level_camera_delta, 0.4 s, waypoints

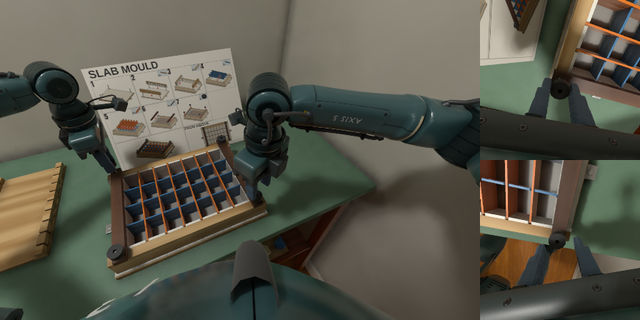R 41 358 266, 0 100 0, 66 0 75, 40. L -328 369 347, 1 100 1, 48 0 -88, 26. Base. Head 3 46. Camera 479, 0 72 70, 100 0 0

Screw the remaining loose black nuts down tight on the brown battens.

R498502498500491500500 L500500500500500500474 E501500
